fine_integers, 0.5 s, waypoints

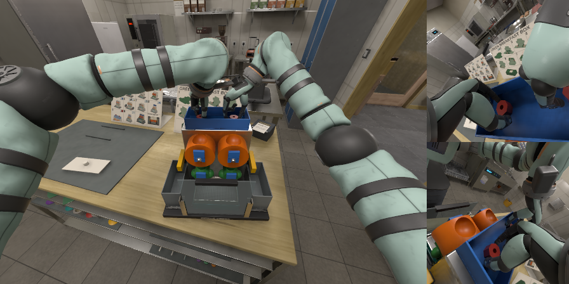R 574 -48 324, 0 0 -100, -22 98 0, 19, tips 12 17 105, 13 61 106, 5 36 62. L 574 62 325, 0 0 -100, -85 -53 0, 19, tips 13 -18 104, 12 -61 105, 6 -37 62. Base. Camera 156 3 553, 78 3 -63, 3 -100 0
57401,-4825,32411,-3500,31176,-14,1872,1245,1730,10498,1255,6080,10567,545,3643,6202,57438,6172,32454,27452,-15272,30,1859,1264,-1771,10433,1217,-6128,10475,566,-3652,6191,0,0,0

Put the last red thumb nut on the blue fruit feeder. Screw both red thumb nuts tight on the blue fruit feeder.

57396,-4838,32411,-3487,31179,-17,0,1245,2431,10498,1255,5380,10568,540,3665,6161,57500,6052,32399,27444,-15276,32,1216,1264,-2271,10433,1217,-5728,10475,564,-3660,6211,0,-11,-3
